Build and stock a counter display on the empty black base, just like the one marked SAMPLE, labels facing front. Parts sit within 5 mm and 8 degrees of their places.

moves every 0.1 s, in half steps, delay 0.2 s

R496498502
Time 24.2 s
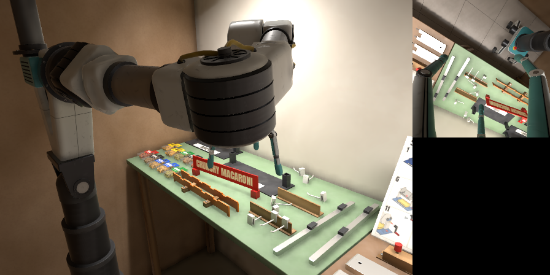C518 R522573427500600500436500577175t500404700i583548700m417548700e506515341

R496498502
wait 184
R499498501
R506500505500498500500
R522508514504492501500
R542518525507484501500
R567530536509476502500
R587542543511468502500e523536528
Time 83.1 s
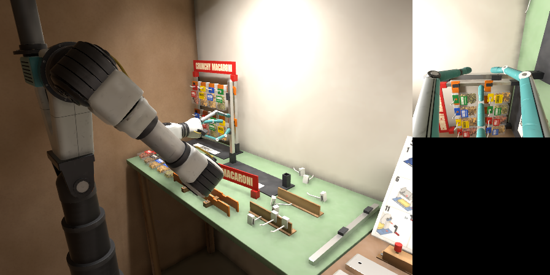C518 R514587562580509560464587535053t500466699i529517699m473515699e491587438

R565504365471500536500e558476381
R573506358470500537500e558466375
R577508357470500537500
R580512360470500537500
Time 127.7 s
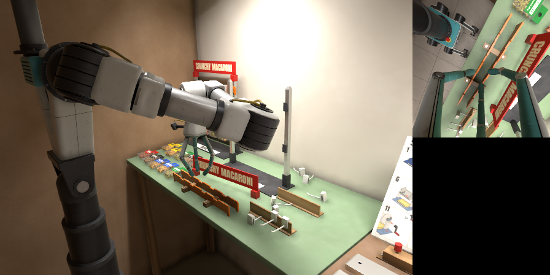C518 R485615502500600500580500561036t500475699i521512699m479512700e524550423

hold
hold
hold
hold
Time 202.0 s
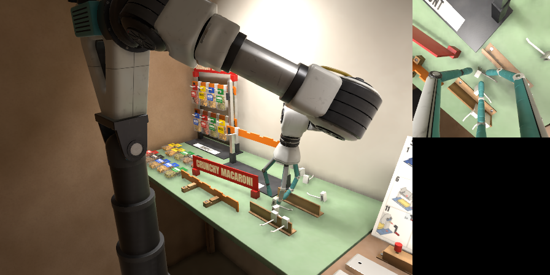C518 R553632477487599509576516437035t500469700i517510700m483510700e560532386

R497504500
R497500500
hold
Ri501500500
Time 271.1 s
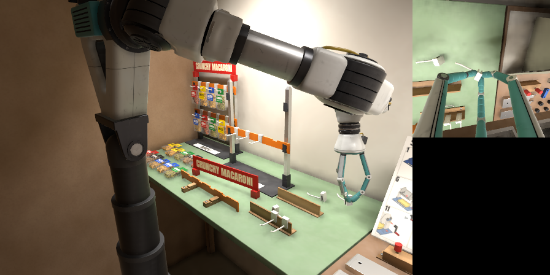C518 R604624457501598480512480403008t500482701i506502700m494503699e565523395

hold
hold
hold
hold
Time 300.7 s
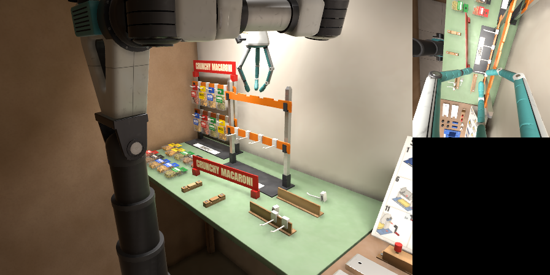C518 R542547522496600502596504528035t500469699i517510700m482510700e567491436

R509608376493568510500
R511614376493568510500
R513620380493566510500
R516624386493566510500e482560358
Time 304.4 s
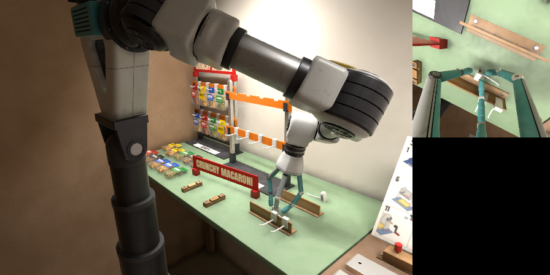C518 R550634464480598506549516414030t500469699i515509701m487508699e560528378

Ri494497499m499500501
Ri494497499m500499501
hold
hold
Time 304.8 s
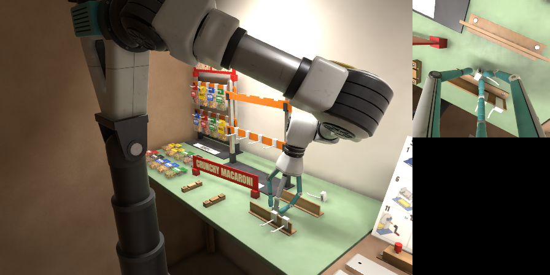C518 R550635464480598506549516414024t500469699i510505700m489507699e560528378

hold
hold
hold
Rt500503501m505497500
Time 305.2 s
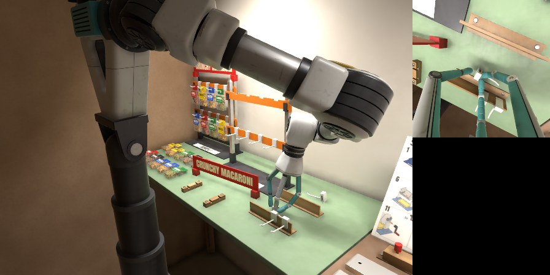C518 R550635464480598507549516414021t500469699i505503699m489507700e559528378

hold
Rt500503501
Rt500505500
Rt500505500
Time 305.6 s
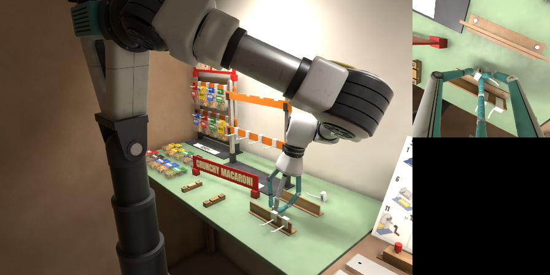C518 R550635464480598507548516414016t500472700i505503699m493504700e559528378

Rt500505500
Rt500505500
Rt500506500
Rt500506499
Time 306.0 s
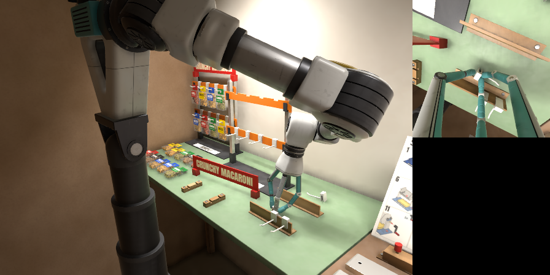C518 R550635464480598507548516414011t500478700i505503699m493504700e559528378

Rt500507499m501499499
Rt500508499i500499500m502498499
Rt500508498i500498499m503496498
Rt500509497i500496499m504495498
Ri500494499m504493498
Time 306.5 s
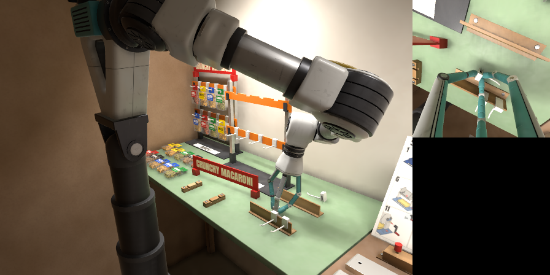C518 R550635464480598507548516414009t500483701i506505700m494505700e560528378

R497494500t500509497i499493499m504491497
R496476502
R493452505499502499500
R485430511499508499500
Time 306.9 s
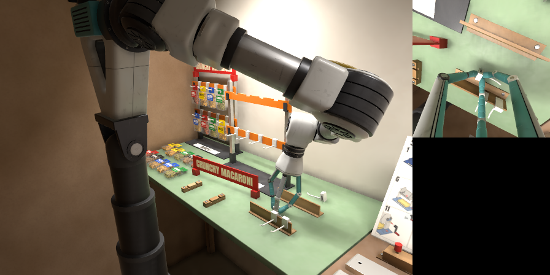C518 R550635464480598507548516414008t500484700i506504700m495505700e560528378

R474416517499514499500
R458402529497524500500
R443388540494532500500e518470516
R431374551493538499500
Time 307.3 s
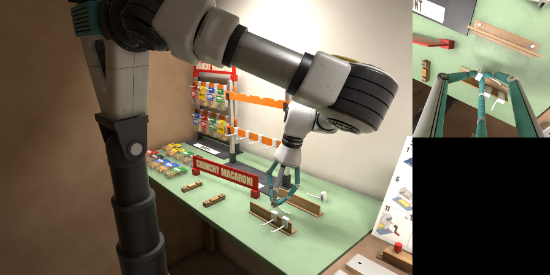C518 R548626465481598507546515412008t500483700i506504700m495504699e561525377

R424366558492542500500
R426364565492544500500
R428364572492546500500
R434366583493548499500
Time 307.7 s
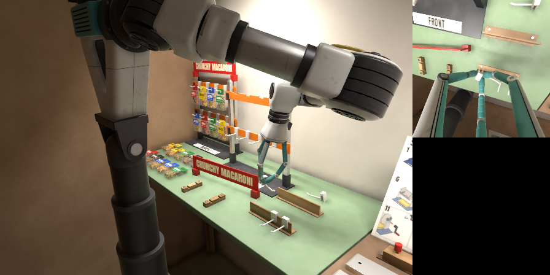C518 R539608473483598508528513405008t500483700i506504700m495504699e564521381

R439370593494548500500
R445374604494548500500
R451378612493548502500
R457382617494548500500
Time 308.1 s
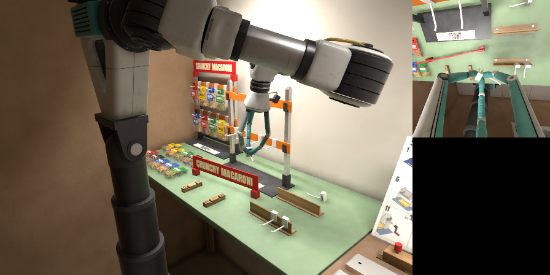C518 R529587485485598509503509400008t500483700i506504700m495504699e567518395

R459384621494548500500
R462388624494548500500
R466392628494550500500
R474400635496552499500
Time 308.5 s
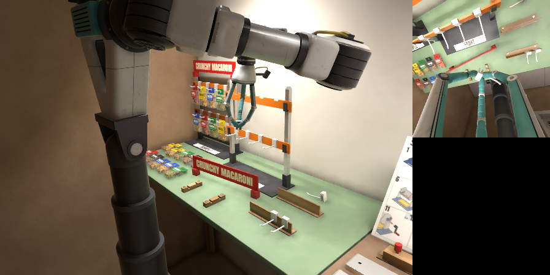C518 R522568503486599509477506403008t500483700i506504700m495504699e568514418

R484410641496552499500
R496422649497554500500
R506436653497554500500
R514450647497552500500
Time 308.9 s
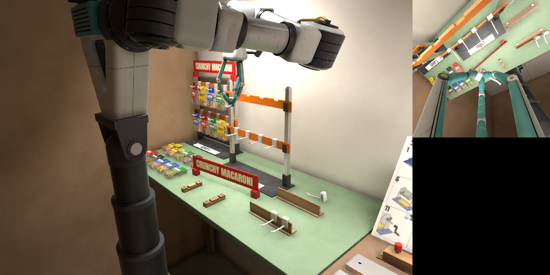C518 R519552524489599509452503413008t500483700i506504700m495504699e564505441

R516462632499548499500
R515474610500540500500
R513486587501532499500
R515504564501522499500
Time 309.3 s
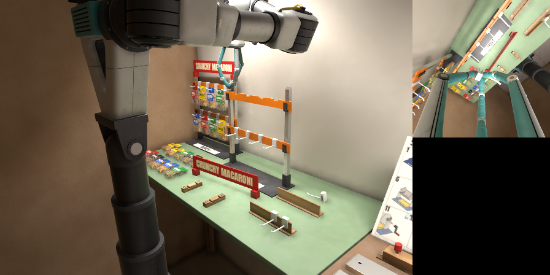C518 R520544547491599509429500430008t500483700i506504700m495504699e555497460

R516518549501516499500
R513528533
R511528521
R505520510
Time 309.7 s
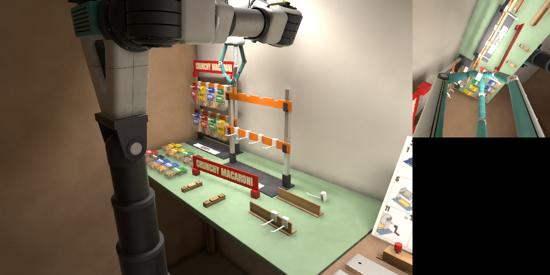C518 R523543560492599510419500441008t500483700i506504700m495504699e548493468

hold
R497504500501500499500
hold
hold
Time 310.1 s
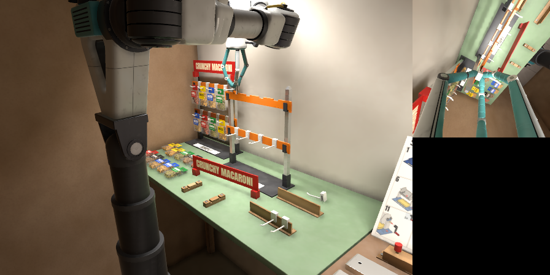C518 R525547562492599511418500442008t500483700i506504700m495504699e547495469

hold
R496502499496496499500
R496508496494492497500
R494512497494492497500
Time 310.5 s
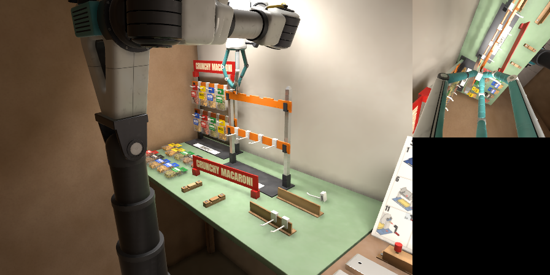C518 R525547562493599511418501442008t500483700i506504700m495504699e548495469

R496516499
R496522499
R499530499499498499500
R497536500
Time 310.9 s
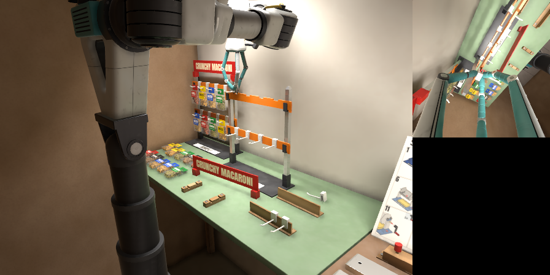C518 R525550562494599508420500439008t500483700i506504700m495504699e547495470

R497538500
R497528500
hold
hold
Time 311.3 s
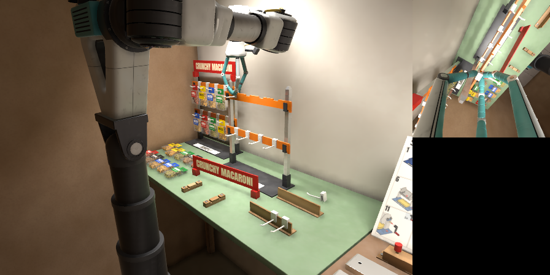C518 R525555561494600507421500439008t500483700i506504700m495504699e546497470

hold
hold
R494494500504500496500
R493490499505500491500
R492484500508498488500
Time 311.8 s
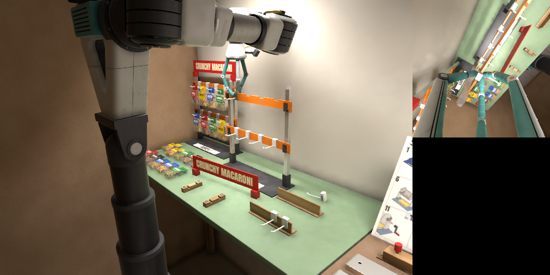C518 R525557561494600507421500439008t500483700i506504700m495504699e546498470

R492482500508498485500
R492480500508498485500
R493482502508498485500
R493482502
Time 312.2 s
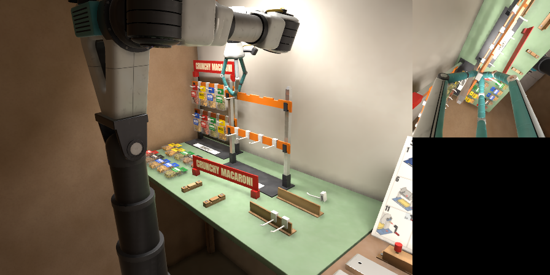C518 R525555562499599511421506439008t500483700i506504700m495504699e547497469

R494482500
R496478502
R496474502
R496476502
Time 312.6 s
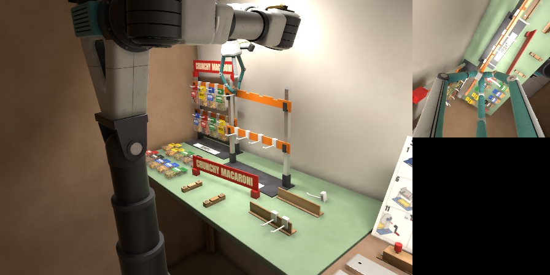C518 R525552562505599514422513438008t500483700i506504700m495504699e548495468

R496484502
R496492502501500499500
hold
hold
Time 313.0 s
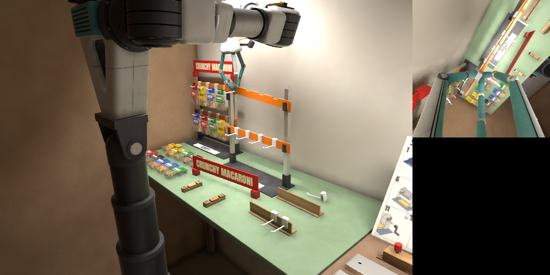C518 R525549562505599514422513438008t500483700i506504700m495504699e548494468

hold
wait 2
R497502500
R499508499
R499512499
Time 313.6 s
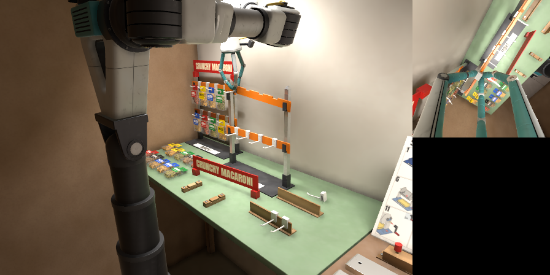C518 R525549562506599515422514439008t500483700i506504700m495504699e548494468

R499514499
R499514499
R499512499
R499508499
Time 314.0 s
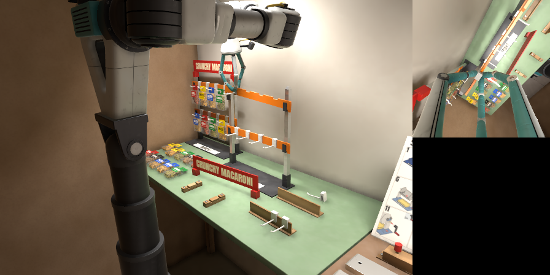C518 R525551562505599515422513439008t500483700i506504700m494503699e548495468

hold
hold
hold
R497506500
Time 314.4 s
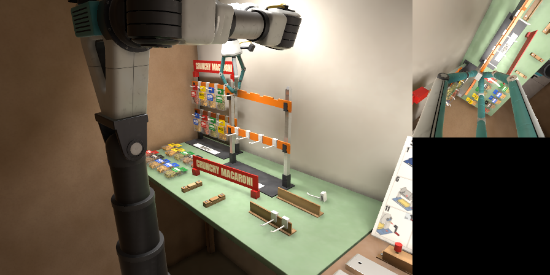C518 R525553562506599515422514439008t500483700i506504700m494503699e548495468

R496514499
R496520499
R496520499
R496514499
R496508499
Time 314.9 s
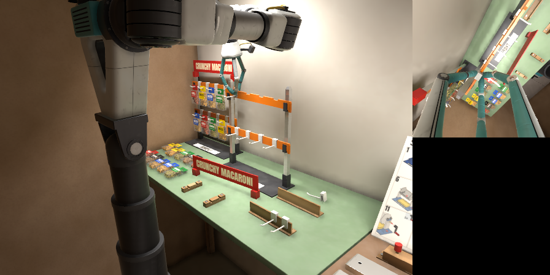C518 R525555562506599515422514439008t500483700i506504700m494503699e548496468

hold
hold
hold
Rt500496499i503502499m497502499
